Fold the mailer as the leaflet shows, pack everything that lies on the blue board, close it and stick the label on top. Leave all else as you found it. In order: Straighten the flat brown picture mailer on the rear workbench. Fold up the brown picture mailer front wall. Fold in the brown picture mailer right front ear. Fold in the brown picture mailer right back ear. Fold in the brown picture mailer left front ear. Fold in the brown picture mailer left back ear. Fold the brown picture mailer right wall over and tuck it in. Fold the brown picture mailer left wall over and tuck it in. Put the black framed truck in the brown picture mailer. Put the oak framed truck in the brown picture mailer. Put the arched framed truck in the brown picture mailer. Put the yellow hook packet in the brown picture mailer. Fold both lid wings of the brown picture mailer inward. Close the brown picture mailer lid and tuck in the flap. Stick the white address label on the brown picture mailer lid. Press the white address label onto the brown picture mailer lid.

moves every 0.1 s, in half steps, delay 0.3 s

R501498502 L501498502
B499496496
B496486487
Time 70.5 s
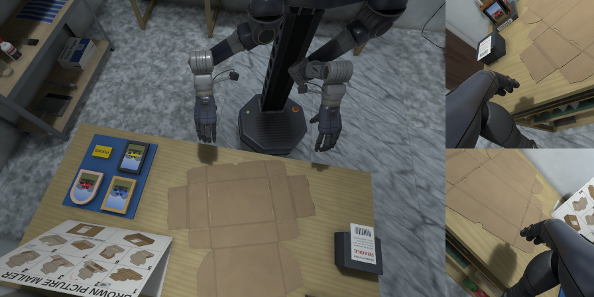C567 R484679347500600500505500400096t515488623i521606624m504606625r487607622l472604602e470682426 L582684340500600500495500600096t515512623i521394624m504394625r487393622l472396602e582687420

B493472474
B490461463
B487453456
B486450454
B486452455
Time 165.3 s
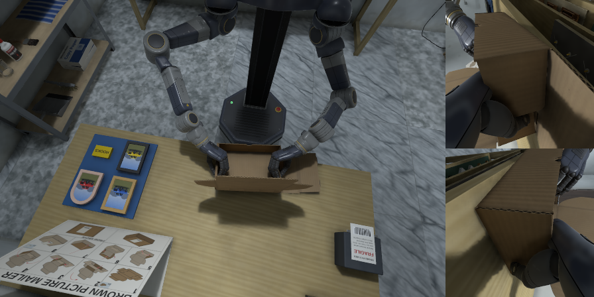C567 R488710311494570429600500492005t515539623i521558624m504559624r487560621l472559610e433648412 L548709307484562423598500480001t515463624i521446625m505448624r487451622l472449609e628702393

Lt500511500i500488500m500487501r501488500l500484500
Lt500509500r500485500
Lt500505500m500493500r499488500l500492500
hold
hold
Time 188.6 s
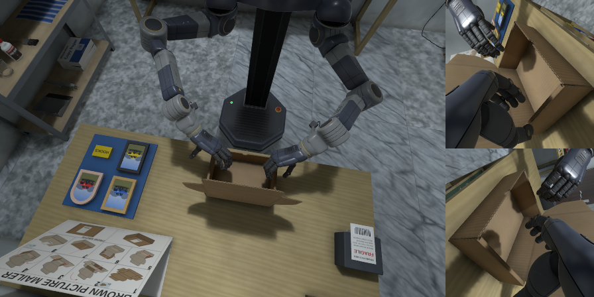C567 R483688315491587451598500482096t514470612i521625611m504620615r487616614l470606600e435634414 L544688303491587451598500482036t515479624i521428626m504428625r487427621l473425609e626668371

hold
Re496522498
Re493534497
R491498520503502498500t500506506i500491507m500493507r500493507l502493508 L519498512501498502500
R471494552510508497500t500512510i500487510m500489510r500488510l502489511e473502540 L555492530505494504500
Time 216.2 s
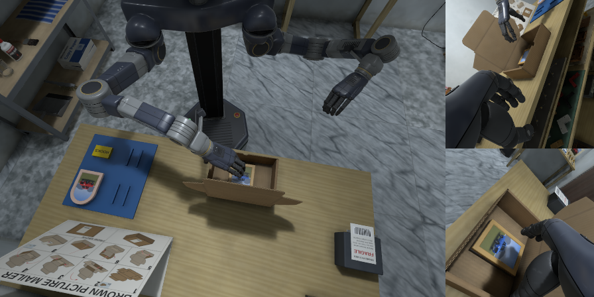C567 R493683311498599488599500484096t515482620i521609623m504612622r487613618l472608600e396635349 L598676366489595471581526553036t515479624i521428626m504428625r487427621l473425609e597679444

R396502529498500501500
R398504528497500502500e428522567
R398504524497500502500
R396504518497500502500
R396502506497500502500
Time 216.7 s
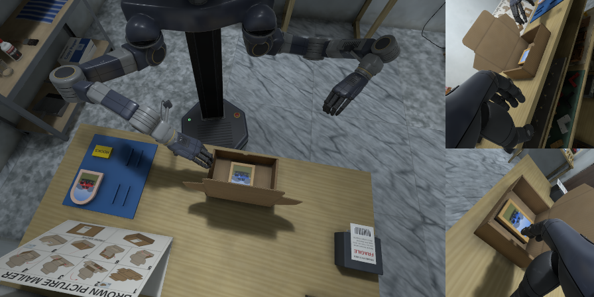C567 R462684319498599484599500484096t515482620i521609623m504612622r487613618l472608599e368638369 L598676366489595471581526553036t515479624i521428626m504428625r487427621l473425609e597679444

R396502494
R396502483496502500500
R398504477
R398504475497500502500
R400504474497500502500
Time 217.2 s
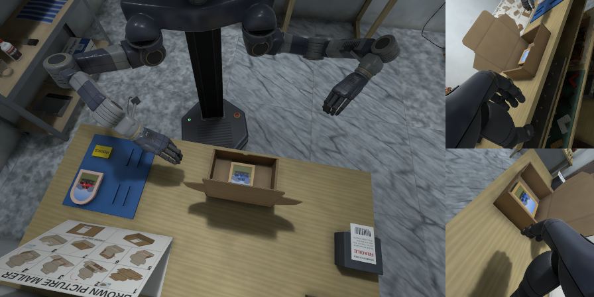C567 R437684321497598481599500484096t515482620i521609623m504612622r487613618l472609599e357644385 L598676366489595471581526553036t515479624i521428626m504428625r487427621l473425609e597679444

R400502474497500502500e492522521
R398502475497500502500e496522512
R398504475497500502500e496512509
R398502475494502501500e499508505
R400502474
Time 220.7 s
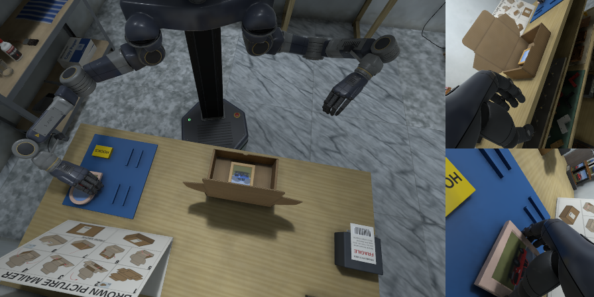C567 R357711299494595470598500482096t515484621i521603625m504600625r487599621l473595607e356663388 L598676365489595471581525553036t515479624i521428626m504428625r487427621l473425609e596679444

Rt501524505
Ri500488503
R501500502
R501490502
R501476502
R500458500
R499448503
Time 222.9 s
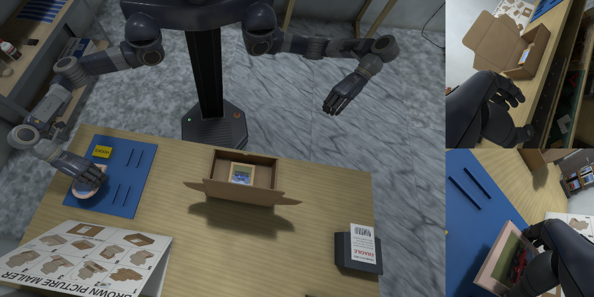C567 R372694303494595470598500483096t516486622i521603625m504599626r487599622l473596607e352657395 L598676366489595471581525553036t515479624i521428626m504428625r487427621l473425609e596679444

R597490530499496498500
R600490531
R600490531e504492484
R599490529500498500500
R599490529499496498500
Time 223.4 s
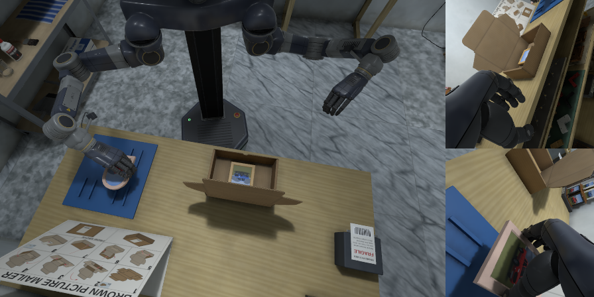C567 R399692311495595469599500485096t516486622i521603625m504599626r487599622l473596607e351656398 L598676366489595471581525553036t515479624i521428626m504428625r487427621l473425609e596679444

R597490530
R597492530t499522505i500487503r501496501
R599490522500496500500
R601490516e531472435
R601490505e540474427
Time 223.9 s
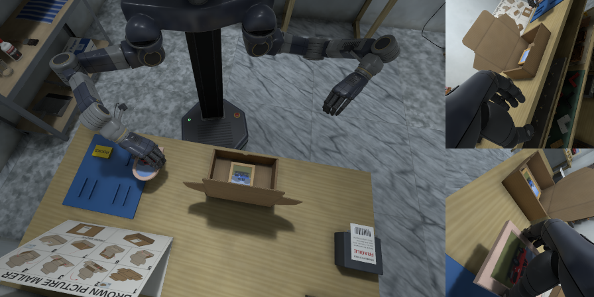C567 R427690319496595469599500487096t516486622i521603625m504599626r487599622l473596607e353651392 L598676365489595471581525553036t515479624i521428626m504428625r487427621l473425609e597679444

R601490493499498498500
R601490486499496498500
R599492483
R599490478500498500500
R599490478
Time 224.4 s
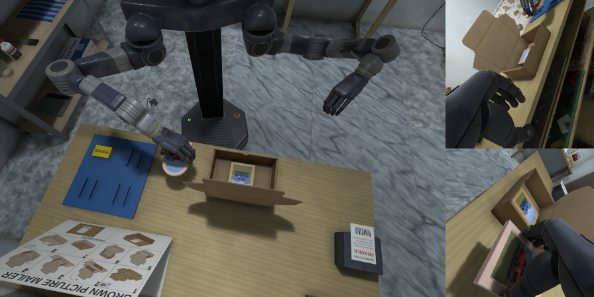C567 R458688321497595469599500490096t515486622i521602626m504599626r488599622l473596607e367641369 L598676366489595471581525553036t515479624i521428626m504428625r487427621l473425609e596679444

R598490481499498498500
R598490481499496498500
R597490479
R597490479499498498500
R591496480
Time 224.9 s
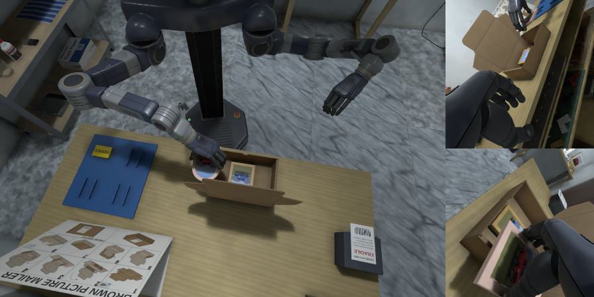C567 R484686316497595470600500492096t515486622i521602626m504599626r488599622l473596607e385636355 L598676365489595471581525553036t515479624i521428626m504428625r487427621l473425609e596679444

R579508483499498498500
R551538488
R523568491497498499500
R504578495
R499570498
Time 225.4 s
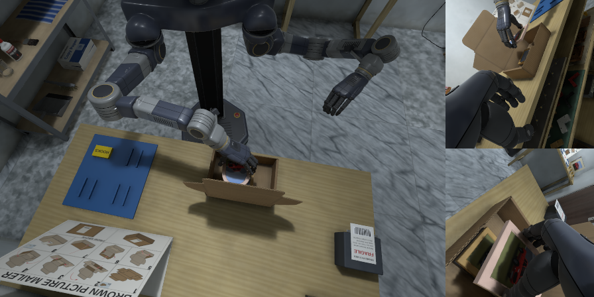C567 R510685310498595470600500494096t515486622i521602626m504599626r488599622l473596607e410636345 L598676366489595471581525553036t515479624i521428626m504428625r487427621l473425609e596679444

R497552499
R498534501
R498524501t500521504i499489502r500497500
R497520502
hold
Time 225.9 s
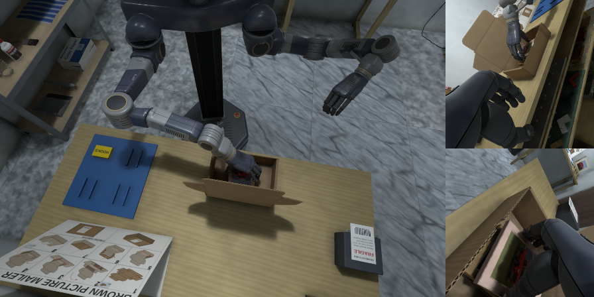C567 R513704308498595469600500495096t515486622i521602626m504599626r488599622l473596607e413645343 L598676365489595471581525553036t515479624i521428626m504428625r487427621l473425609e596679444

Rt499520504m501494500r500496501
R498498501
hold
hold
hold
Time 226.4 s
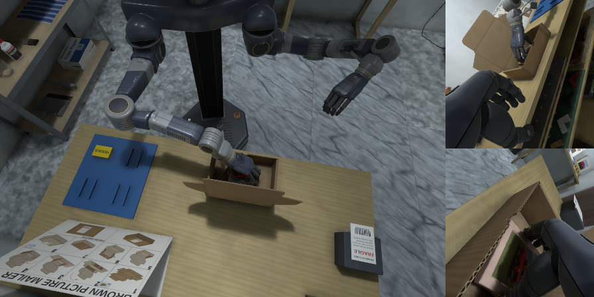C567 R513708308498595469600500495096t516487622i520601625m504599626r487599622l473596607e413648343 L598676366489595471581525553036t515479624i521428626m504428625r487427621l473425609e596679444

Rt499510503i500495502m500497501r500498500
Rt500501500i500499500m500500501r500499500l500501500
Rt500499500i500501500m500502500r500502500l500501499
Rt500499500i500501500m500503500r500503500l500502499
Rt500498499i500503499m500504499r500505500l500504498
Rt500496498i500507497m500508498r500509498l500509496
Rt500495497i500511495m500509497r500509497l500510494
Rt500498499i501512494l499508495
Rt500501500i501508496l499506496
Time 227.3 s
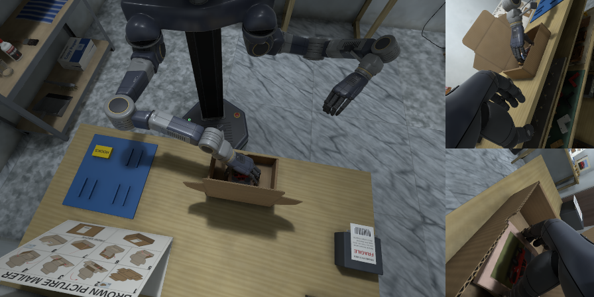C567 R513708308499595469600500495096t515483621i520604625m504602626r487602622l473598605e413648343 L598676366489595471581525553036t515479624i521428626m504428625r487427621l473425609e596679444

Ri501504498l499502498
Rl499502498
hold
Rl500502499
Rt500501500
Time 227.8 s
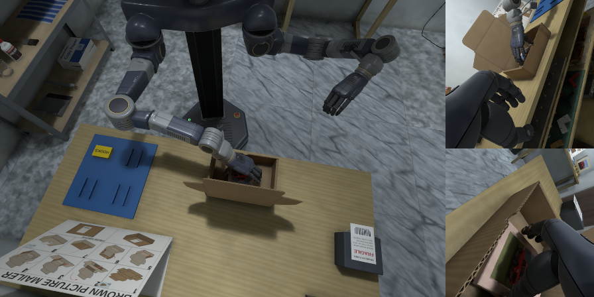C567 R513708308498595469600500495096t516480620i521610622m504611623r487611619l472607600e413648343 L598676366489595471581525553036t515479624i521428626m504428625r487427621l473425609e596679444

Rl500502498
Rl499502498
R498474501t500508504i500492503m500491503r500492503l500494504
R498432501t499511504m500489502r500489503l499495503
R490404503m500495502l499495503
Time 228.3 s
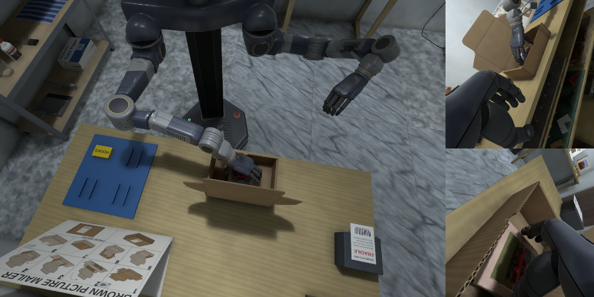C567 R513708308499595469600500495096t516482620i521609623m504611623r487611619l473607600e413648343 L598676366489595471581525553036t515479624i521428626m504428625r487427621l473425609e596679444

R481398507t500504501i500497500m500496500
R461416512503502501500t500503501i500501500m500499500
R430444519504502500500t500508502i500498500m500496500
R406472522504502500500t500498500i500501499m500499500
R398492524504502500500t500499500i500502499
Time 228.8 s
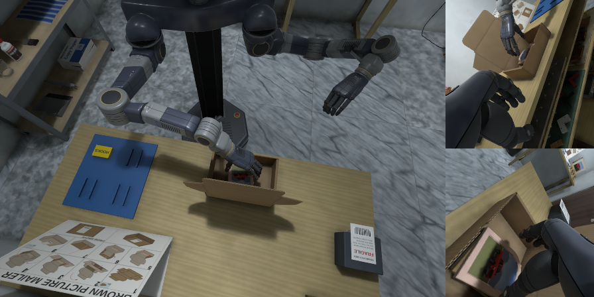C567 R512690308499595469600500495094t515493624i521601626m504603625r487601622l472599605e411639344 L598676366489595471581526553036t515479624i521428626m504428625r487427621l473425609e596679444

R397500527506502499500t500505501i500503499m500498500
R397502527506502499500t500500499i500505498m499500500
R398504524505502501500t500503501m500498501e418520549
R398504524505502501500t500509501i500501500m500497500e422526553
R398502524504502500500t500499500i500505499m501500500
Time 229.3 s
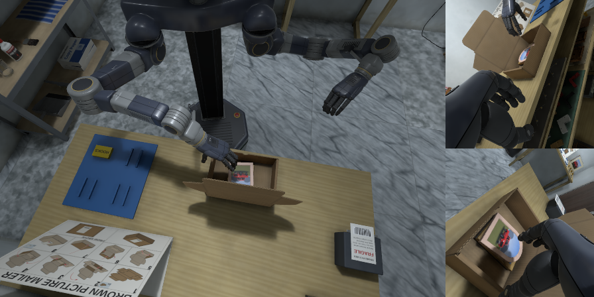C567 R488683314499596472600499493088t515495625i521596627m504600625r487601622l472600605e389636352 L598676366489595471581526553036t515479624i521428626m504428625r487427621l473425609e596679444

R396502525504502500500t500505500i500503499m500499500
R396504525505504501500t501509500i500498500m500498500
R398502524505504501500t501513501m500497500
R398502521506502499500t500490499i501507498m500503500
R397502520506502499500i501509498
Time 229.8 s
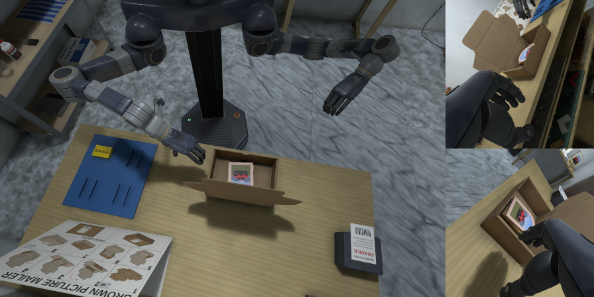C567 R460684321499597476600499491083t515500626i521598627m504598626r487601622l472600605e367642369 L598676366489595471581526553036t515479624i521428626m504428625r487427621l473425609e596679444

R395504516
R395504516505502501500i500505498
R397502515505502501500e479522559
R397502515504502500500e484522559
R395502516504502500500e488518554
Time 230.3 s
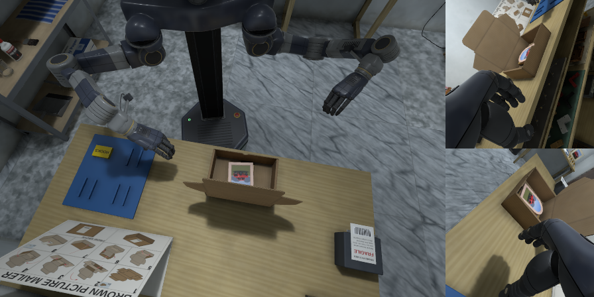C567 R431684326499598481599499488089t515495625i521600626m504600626r487601622l472600605e354649390 L598676366489595471581526553036t515479624i521428626m504428625r487427621l473425609e596679444

R395502516505502501500
R398502517505502501500
R397502515505504501500
R397502515504504500500
R397504515504502500500
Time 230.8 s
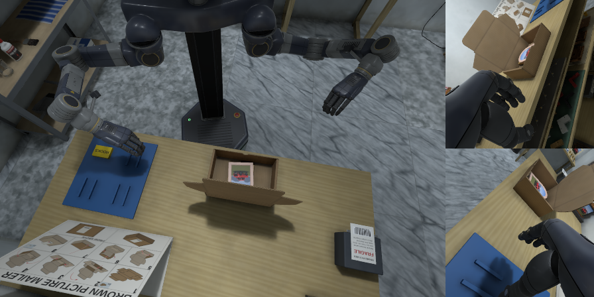C567 R400685331499599486599499486090t515494625i521598627m504600626r487601622l472600605e349654409 L598676366489595471581525553036t515479624i521428626m504428625r487427621l473425609e597679443

R398504517505502501500
R398502517505502501500
R421500512
R462500507
R492500502501500502500
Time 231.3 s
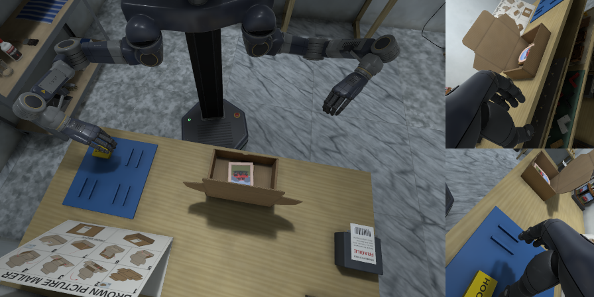C567 R371686335499599490599499484090t515494625i521598627m504600626r487601622l472600605e349654414 L598676366489595471581525553036t515479624i521428626m504428625r487427621l473425609e597679443

hold
hold
hold
hold
hold
